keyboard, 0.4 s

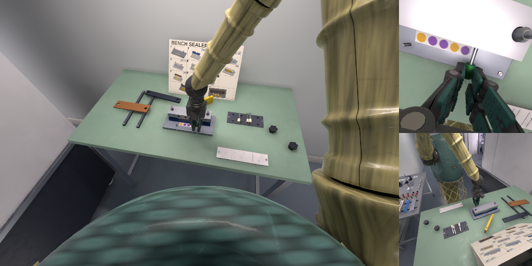R -13 620 497, 0 100 -1, 98 0 -19, 13. Base. Head -3 54. Camera 695, 0 81 59, 100 0 0

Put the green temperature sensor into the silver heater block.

> d4 w22 x4
